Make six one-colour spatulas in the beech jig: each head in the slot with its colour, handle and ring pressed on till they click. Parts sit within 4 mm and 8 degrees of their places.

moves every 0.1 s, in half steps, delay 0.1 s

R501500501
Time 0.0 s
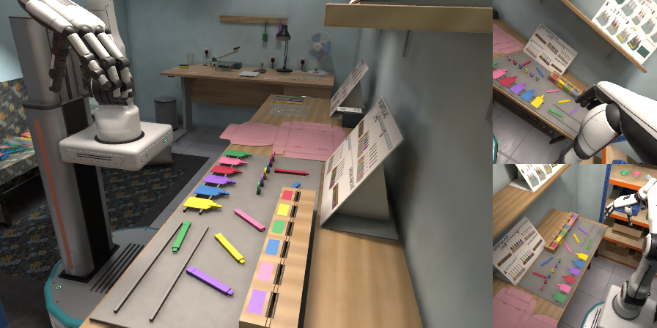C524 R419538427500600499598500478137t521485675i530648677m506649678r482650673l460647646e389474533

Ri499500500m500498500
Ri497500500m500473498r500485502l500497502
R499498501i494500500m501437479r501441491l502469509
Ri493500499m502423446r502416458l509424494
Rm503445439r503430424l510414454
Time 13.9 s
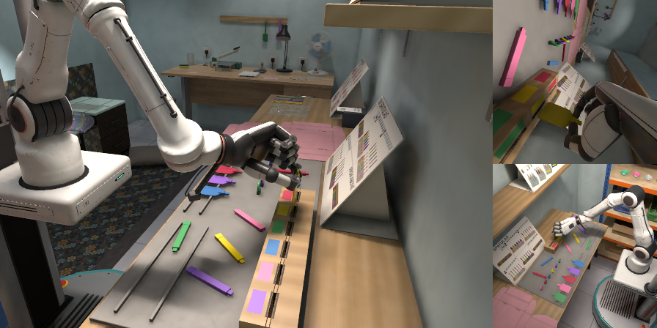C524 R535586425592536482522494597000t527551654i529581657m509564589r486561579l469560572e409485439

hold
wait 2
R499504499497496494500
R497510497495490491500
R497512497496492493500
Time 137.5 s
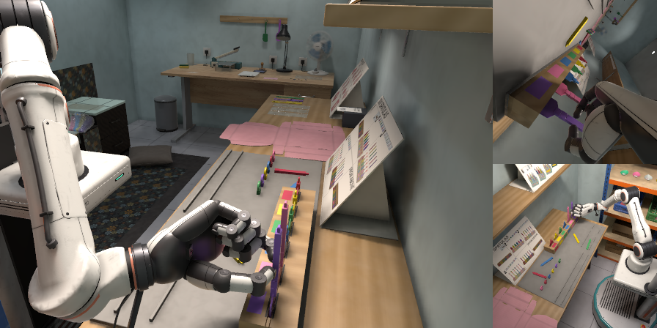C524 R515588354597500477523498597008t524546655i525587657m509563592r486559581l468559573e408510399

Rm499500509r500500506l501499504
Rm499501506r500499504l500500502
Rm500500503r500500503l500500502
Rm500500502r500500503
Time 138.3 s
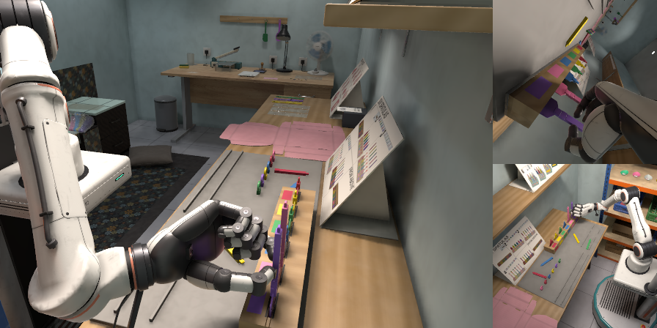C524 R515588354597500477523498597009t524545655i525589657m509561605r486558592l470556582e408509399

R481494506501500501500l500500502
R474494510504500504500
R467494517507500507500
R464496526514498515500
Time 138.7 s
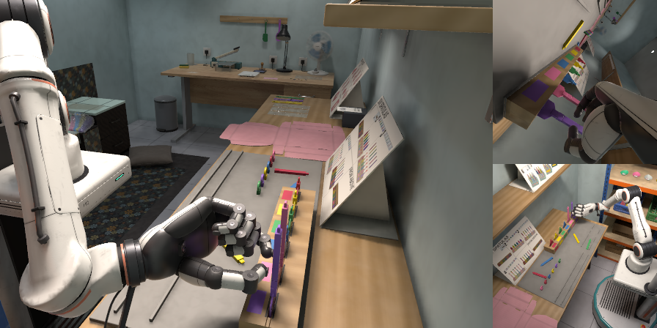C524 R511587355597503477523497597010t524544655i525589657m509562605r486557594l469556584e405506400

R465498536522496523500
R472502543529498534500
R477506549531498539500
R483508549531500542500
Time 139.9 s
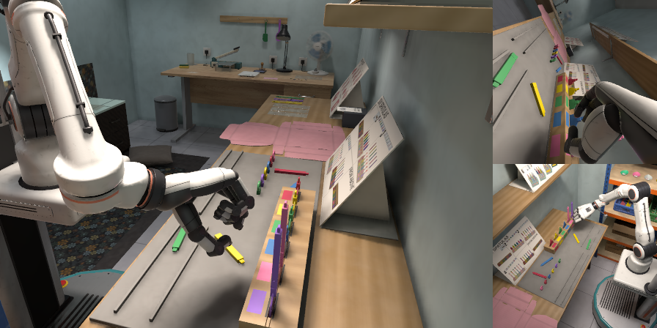C524 R498599385556583495549471582010t524544655i525589657m509562605r486557594l469556585e400488422

R492520559515522546500
R492522559513524543500
R492524559509524539500
R491528555504522534500
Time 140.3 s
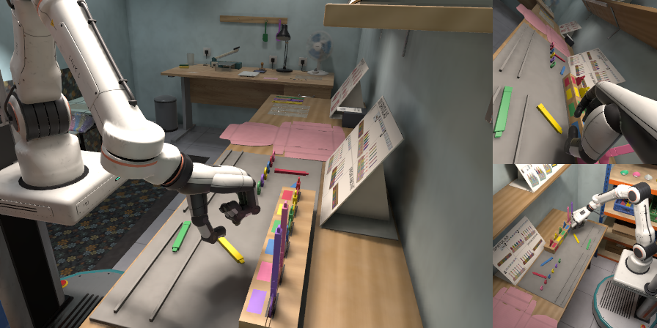C524 R494605399520598499572485568010t524544655i525589657m509562605r486557594l469556585e402484432

R491528544503520527500
R493526531502516517500
R496522520501510510500
R498518513500504506500
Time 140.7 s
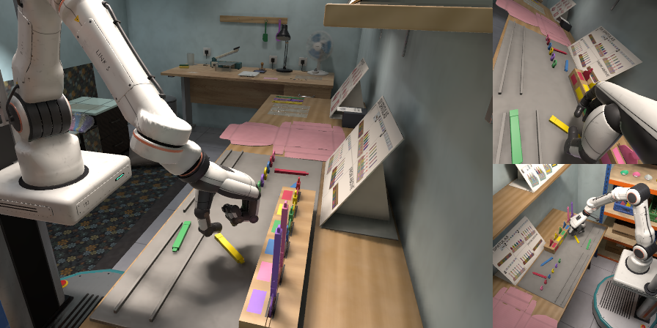C524 R492611408502600501582498557010t524544655i525589657m509562605r486557594l469556585e403484434

R497512506
R499506501
hold
hold
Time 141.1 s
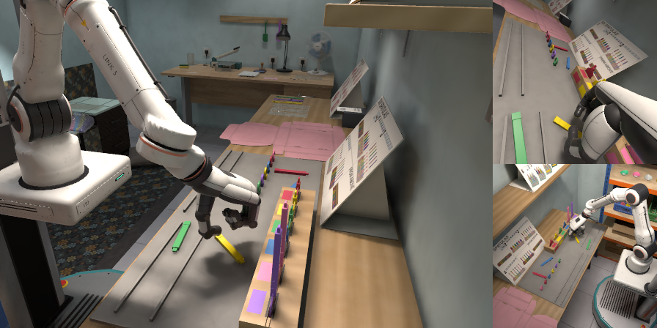C524 R492615409500600500583500556010t524544655i525589657m509562605r486557594l469556585e405485434

hold
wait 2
R497506500
R497514500
R497526500
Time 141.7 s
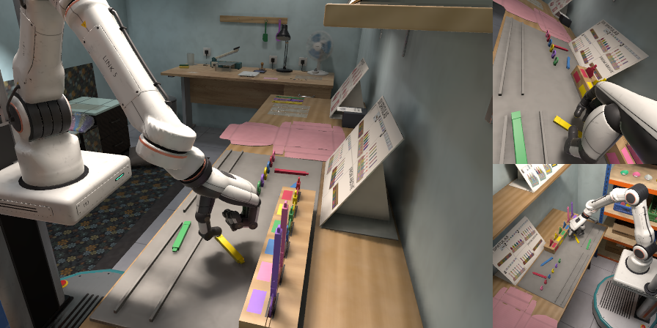C524 R492616409500600500583500556010t524544655i525589657m509562605r486557594l469556585e405485434

R497532500
R497534500
R499528501
R500518500
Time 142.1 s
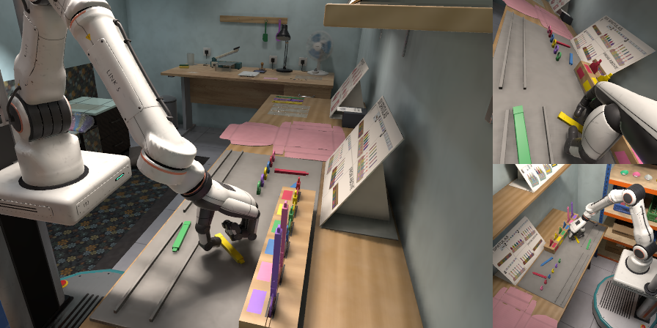C524 R492624409500600501583500556010t524544655i525589657m509562605r486557594l469556585e409488431

R500508500
R497502500
hold
hold
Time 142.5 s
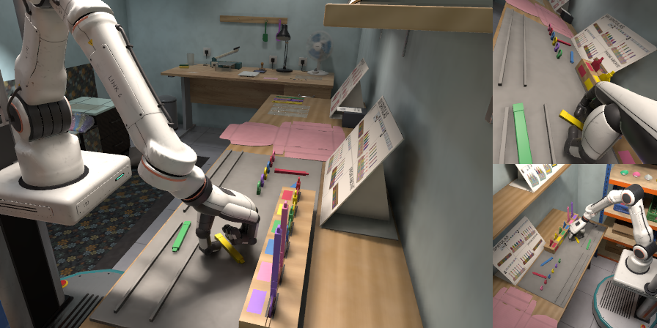C524 R492625409500600501583500556010t524544655i525589657m509562605r486557594l469556585e410488430

hold
Rt500506500i500495500
hold
Ri500495500
Rt500503500i501494500
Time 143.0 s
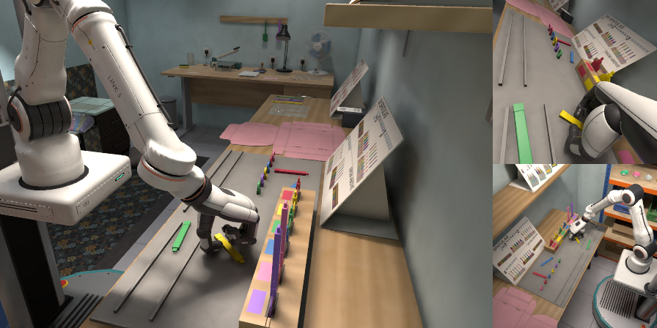C524 R492625409500600501583500556003t524549655i525585657m509562605r486557594l469556585e409488430

Rt500497500i500498500
Rt501504496i501494496m500500498r500500498l501500498
R499500501t502512493i503488492m500500495r500500496l501501496
Rt502519491i503484491r500500496
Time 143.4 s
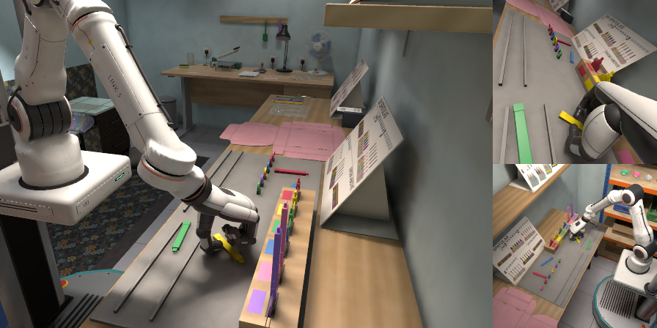C524 R492625409500600501583500556002t525549654i526582656m509562604r486557593l470556583e409488430

Rt502517493m500500495r500500496l501501496
Rt502518492i503483491m500500496r500500496l501501497
Rm500500496r500500496l501501497
Rm500500496r500501496l500501497
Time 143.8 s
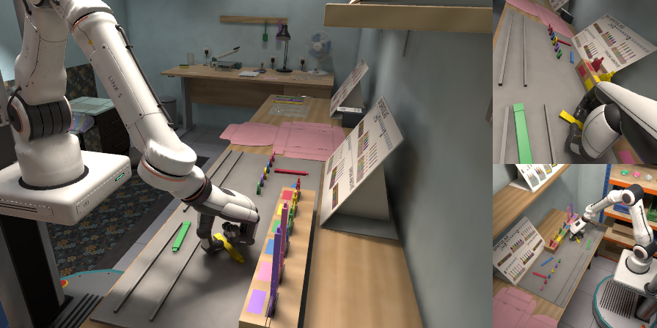C524 R492625409500600500583500556000t525551654i527582656m509562597r486557588l470557578e409488430

Rm500500496r500501496l500500497
Rm500500496r500501496l500501497
R499496501m500500496r500501496l500501497
R499490501
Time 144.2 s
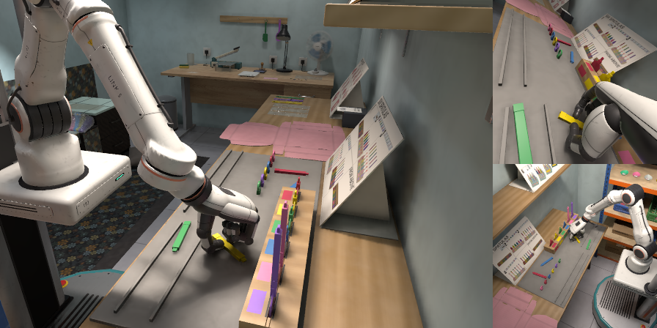C524 R492625409500600500583500556000t525551654i528582656m509562592r486558583l470558575e409488430

R499482501m500502498r499502498l500501498
R500470500
R501460501500498497500
R506452503500494492500m500501499r500502499
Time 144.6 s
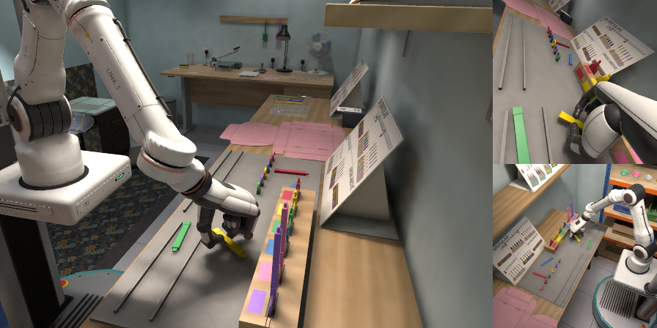C524 R492619409501600500583499556001t525551654i528582656m509564590r486560580l469560572e407486433

R511450506500488486500
R519450509498482477500
R524454514495476469500
R528458515494474462500
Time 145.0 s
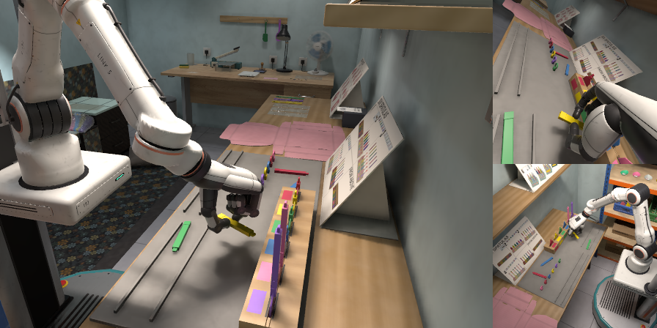C524 R497609411514599500575489565001t525551654i528582656m509565589r486561580l469560572e403484435

R532462517492474456500
R533464518489474453500
R533468518488478451500
R536468518485480449500
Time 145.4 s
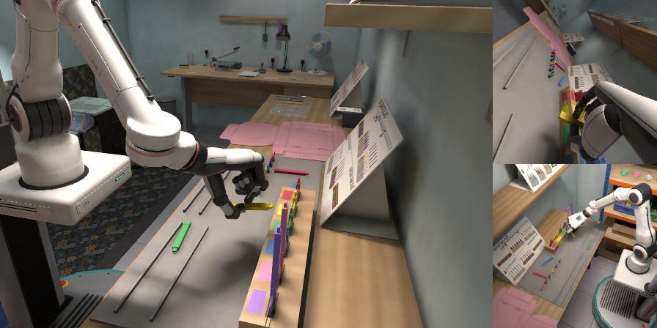C524 R506600414546589498554474580001t525551654i528582656m509565589r486561580l469560572e401483436

R536470518482482448500t503517492
R536470518481486450500
R538472520478490450500
R539470521473492448500
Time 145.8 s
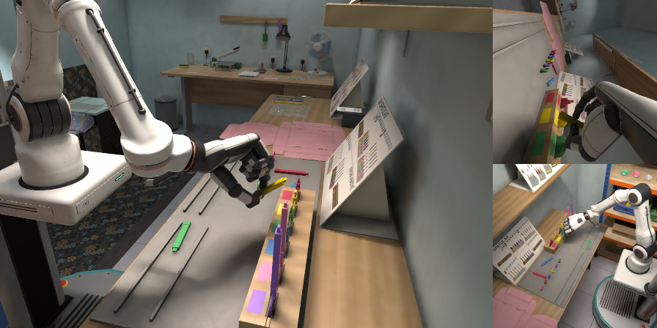C524 R517591419579561493531470590001t525551654i528582656m509565589r486561580l469560572e402483435

R539472521472496450500
R538474520469498452500
R538476520466500452500
R535480520469502458500
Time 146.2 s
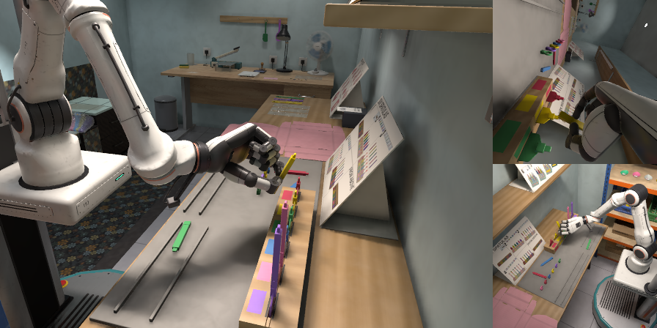C524 R525584422594531485521481596001t525551654i528582656m509565589r486561580l469560572e406485436

R532488517472504464500
R525494512476506471500
R517500509481504480500
R508504506489502488500
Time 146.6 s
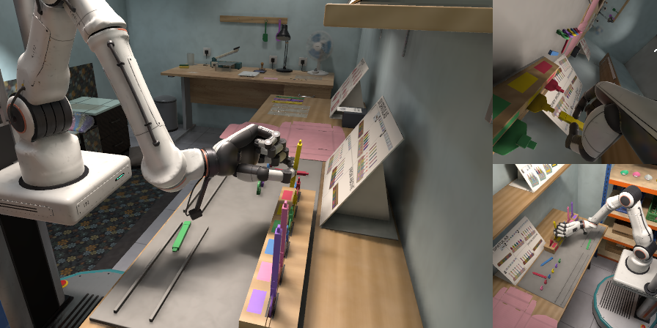C524 R532580425597503478522496597001t525551654i528582656m509565589r486561580l469560572e413488436

R503506503495500494500t504517492
R500506500
hold
hold
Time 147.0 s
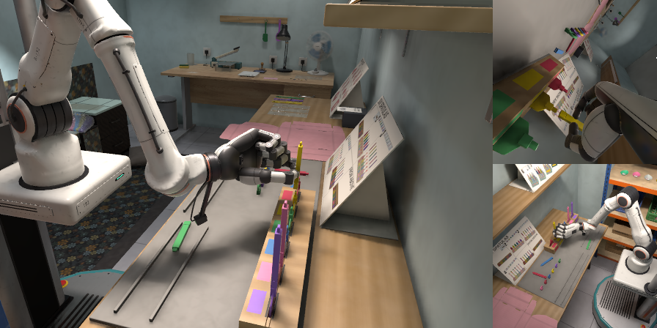C524 R534581426597498478522499597001t526551654i528582656m509565589r486561580l469560572e416490435

hold
hold
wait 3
R497500497
R497502497
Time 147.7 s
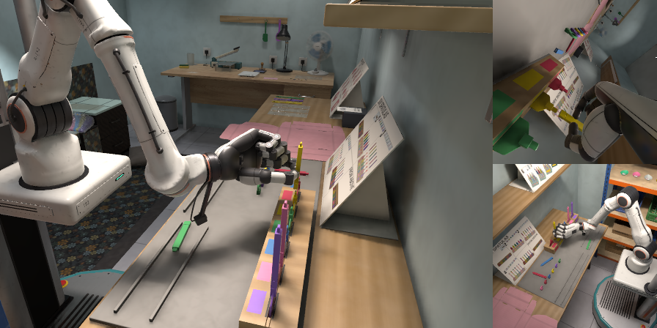C524 R534581426597499478522499597001t526551654i528582656m509565589r486561580l469560572e416490435

R499504499500498500500
R497504500500496500500
hold
hold
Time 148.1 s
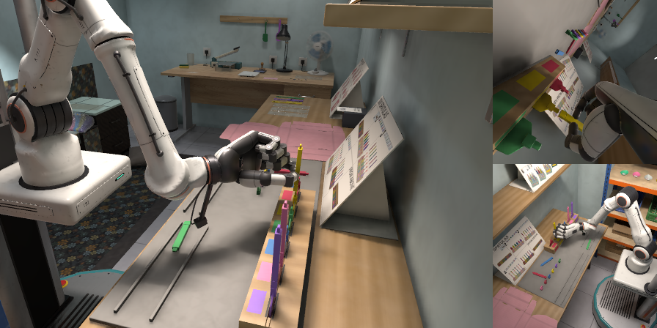C524 R533583425598499479521499598001t526551654i528582656m509565589r486561580l469560572e416491434

hold
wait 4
R499500501500502497500
R499502501500504494500
R499508501
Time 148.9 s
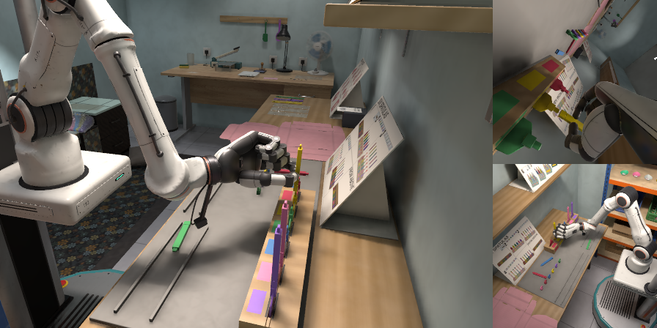C524 R533583425598498479521499598001t526551654i528582656m509565589r486561580l469560572e417491433

R497510500
hold
hold
hold
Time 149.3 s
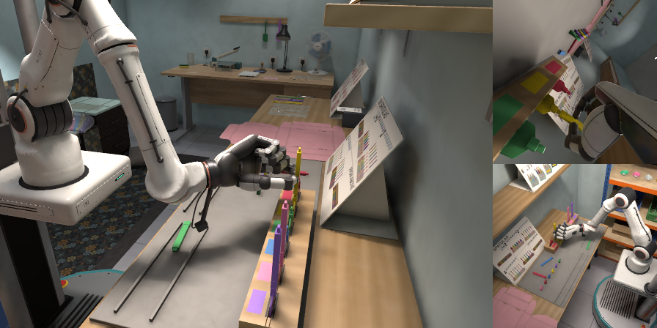C524 R533584425597496478522498597001t526551654i528582656m509565589r486561580l469560572e419493433

R499504501
R499510501
R499510499
R499508499
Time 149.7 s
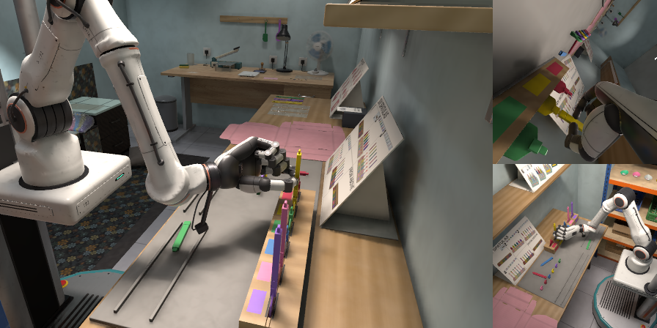C524 R533586426597496478522498598001t526551654i528582656m509565589r486561580l469560572e419493432

R497508500
R497508500
hold
hold
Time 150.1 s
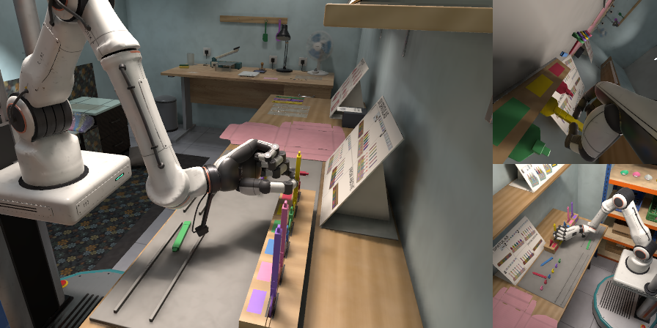C524 R533587425597496478522498598001t526551654i528582656m509565589r486561580l469560572e421494432

hold
R497498500
R497490500
hold
hold
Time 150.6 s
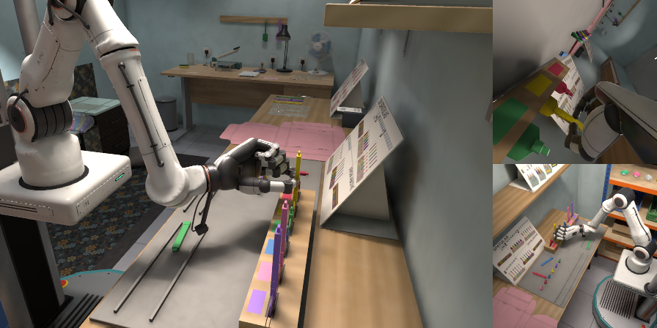C524 R533586425597496478522498597001t526551654i528582656m509565589r486561580l469560572e420494432

R499496501
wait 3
R497500500t504517492
R497502500
R500504500499500501500
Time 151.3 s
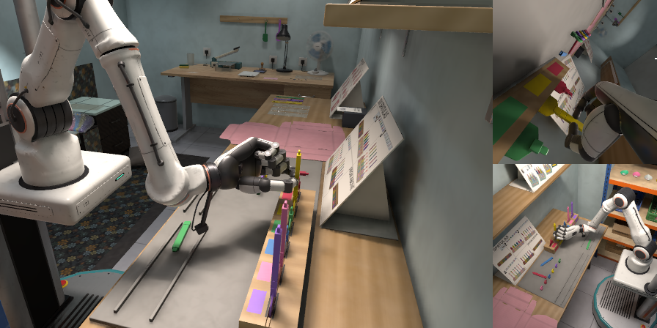C524 R533586425597496478522498597001t526551654i528582656m509565589r486561580l469560572e420494432

hold
R499500501
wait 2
Rt502509496i500491496
Rt501500500i500499500
Rt500499500i500501500
Rt500498500i501502500
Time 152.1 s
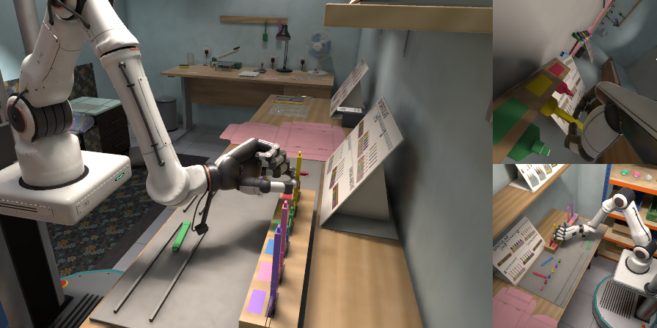C524 R534587425597497478522499597003t527550655i527582657m509565589r486561580l469560572e420494432

Rt500498499i500502499
Rt500497500i500502500
R497498500i500503500
Ri499502500m500499504r500499502l500499502
Rt499499500i498502500m500499508r500499505l501497507
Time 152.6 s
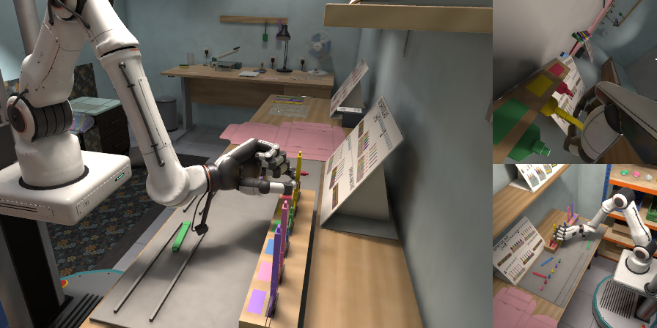C524 R534587425597497478522499598008t526546654i528586657m509564589r486561580l469560572e420494432

Rm500499508r500498505l500498504
Rt498500500m500500509r500497509l501498507
Ri499500500m500499507r500498507l500500504
Rm500499507r500501505l500501504
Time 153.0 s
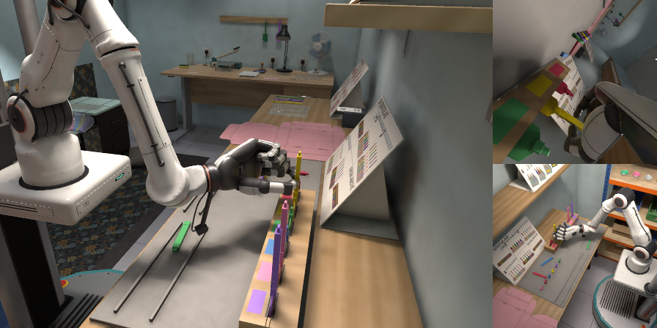C524 R534587425597497478522499598009t525546654i526588656m509563600r486558588l469557579e420494432

Rm500500503r500500503l500500502
Rm500500502r500500503
R497498500t500498500i500502500r500499502l501499501
R493498501l501499501
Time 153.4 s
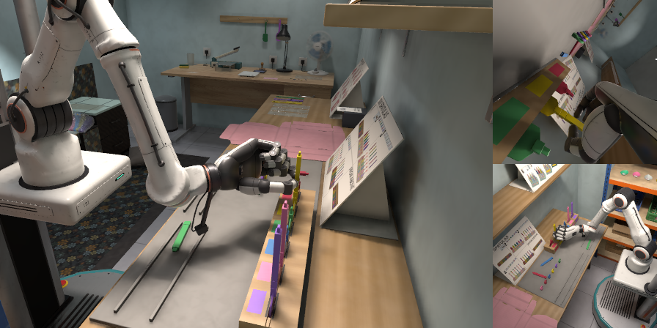C524 R533587425597497478522499598008t524546654i525588656m509562604r486558593l469557583e420494432

R487496504503500500500l501499501
R480494505l501499501
R473494509503496503500l500500501
R470494517507494504500l500500501
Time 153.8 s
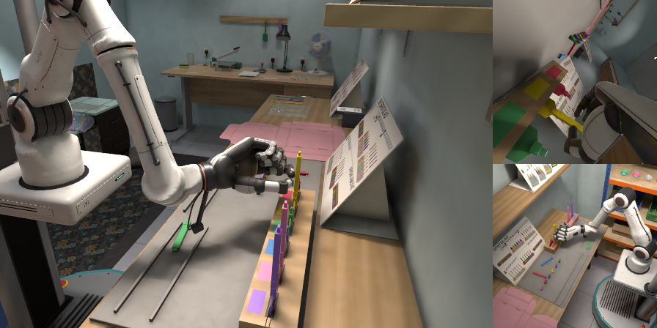C524 R530586427598498479521498598011t524544654i525589657m509562605r486557593l470556584e418492433

R472498529514490512500
R479500542519484518500
R488504552525478523500
R499508558530472529500
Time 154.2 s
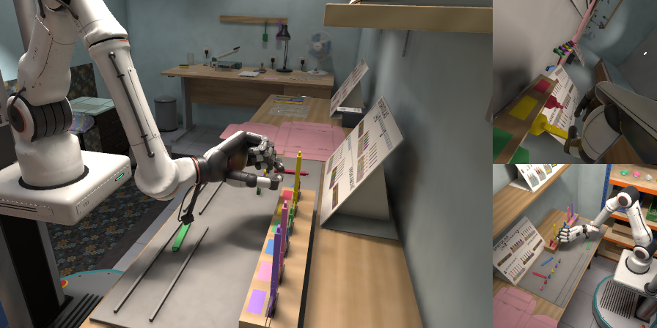C524 R525587434599510488513488598011t524544655i525589657m509562605r486557593l470556585e415490434

R509510563528470536500
R513512564526470539500
R515512568523472542500
R516512570518474546500
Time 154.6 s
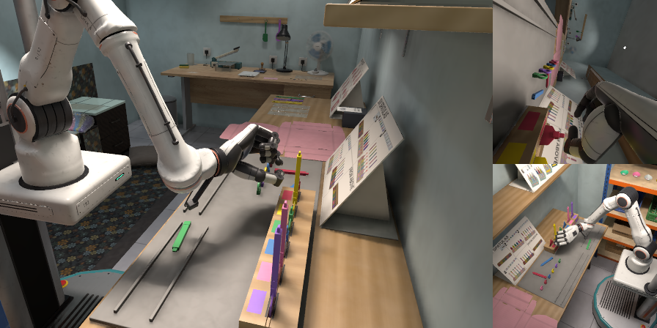C524 R528592452590541517497467594011t524544655i525589657m509562605r486557593l470556585e417491436

R519512570511474547500
R519514570508476547500
R520514574504480548500
R519512576498484548500
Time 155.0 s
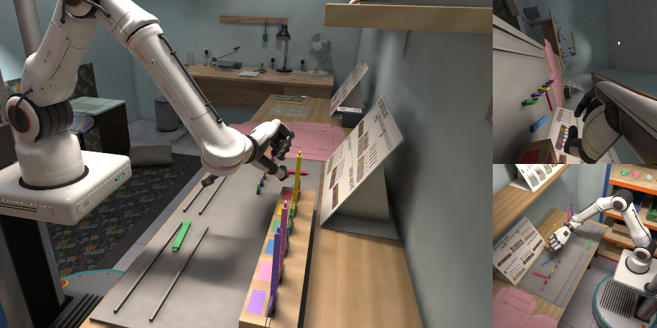C524 R530597467568565533494460591011t524544655i525589657m509562605r486557593l470556585e422493440

R519512578494486546500
R520514580490490545500
R521514581486496543500
R521514581483500540500
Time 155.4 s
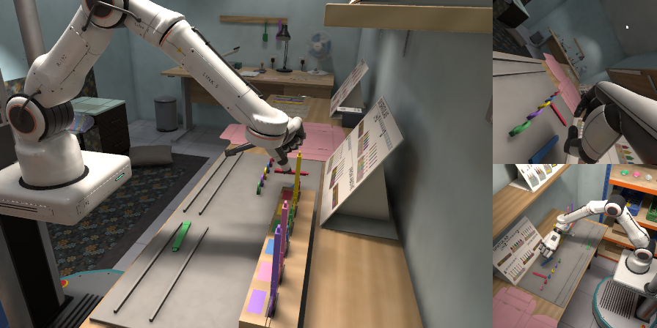C524 R534602484537587533499465594011t524544655i525589657m509562605r486557593l470556585e430498447

R517516580482504536500
R516520578480508532500
R513520570482510525500
R511522558485510519500
